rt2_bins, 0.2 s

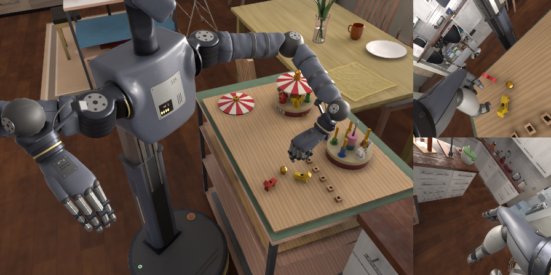R 304 -408 1329, 0 0 -100, 100 0 0, 96, tips 15 -12 123, 21 106 124, 4 106 125, -13 107 122, -28 104 102. L 459 282 1005, 6 -4 -100, 61 79 0, 22, tips 15 -21 124, 15 -73 125, 7 -43 74, -10 -40 66, -21 -39 60. Base. Camera 796 -569 1903, -51 54 -67, 76 65 -5

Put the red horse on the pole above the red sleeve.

0 128 128 128 128 128 128 0 128 128 128 128 128 128 128 128 128 128 128 128 128 128 128 116 108 120 128 128 98 196 128 128 128 128 128 128 128 128 128 128 128 128 128 128 128 128 128 128
